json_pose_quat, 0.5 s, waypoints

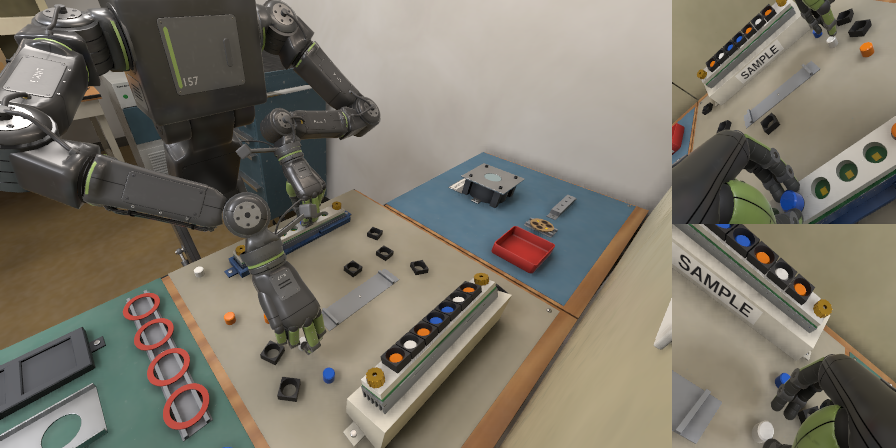R 598 -125 45, 0 0 -100, 100 -1 0, 25, tips 15 27 124, 24 67 125, 6 67 125, -10 40 66, -21 39 59. L 348 61 59, 0 0 -100, -100 0 0, 12, tips 15 -32 124, 24 -60 125, 6 -59 125, -10 -42 56, -22 -42 51. Base. Camera 870 -289 520, -60 52 -61, 65 76 1
{"right": {"position": [0.598, -0.125, 0.045], "rotation": [0.000, -0.711, -0.703, -0.001], "gripper": 0.025, "thumb": [0.015, 0.027, 0.124], "index": [0.024, 0.067, 0.125], "middle": [0.006, 0.067, 0.125], "ring": [-0.010, 0.040, 0.066], "little": [-0.021, 0.039, 0.059]}, "left": {"position": [0.348, 0.061, 0.059], "rotation": [0.001, -0.706, 0.708, 0.000], "gripper": 0.012, "thumb": [0.015, -0.032, 0.124], "index": [0.024, -0.060, 0.125], "middle": [0.006, -0.059, 0.125], "ring": [-0.010, -0.042, 0.056], "little": [-0.022, -0.042, 0.051]}, "base": [0.000, 0.000, 0.000]}

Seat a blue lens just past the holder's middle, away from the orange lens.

{"right": {"position": [0.598, -0.125, 0.022], "gripper": 0.017, "thumb": [0.015, 0.033, 0.124], "index": [0.024, 0.061, 0.125], "middle": [0.006, 0.062, 0.125], "ring": [-0.010, 0.040, 0.065]}, "left": {"position": [0.348, 0.061, 0.053], "rotation": [0.002, -0.702, 0.712, -0.003], "gripper": 0.022, "thumb": [0.015, -0.027, 0.125], "index": [0.024, -0.066, 0.125], "middle": [0.006, -0.065, 0.125], "ring": [-0.010, -0.041, 0.056]}}
